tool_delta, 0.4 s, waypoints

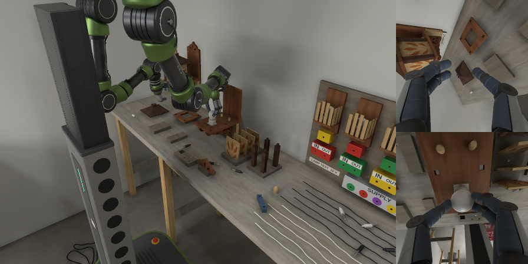R 59 706 1445, 1 100 -1, 59 -1 -81, 34, tips 0 -26 144, 12 25 146, -12 25 146. L -203 657 1601, 26 66 71, -21 75 -62, 40, tips 0 29 146, 12 -28 146, -12 -28 147. Base. Camera 1711, -1 50 87, 100 3 0

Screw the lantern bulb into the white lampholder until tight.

R500500500502500580484t500511497i500493498m500491498 L500500500500500500501t500500500i500500500m500501500 B500500500
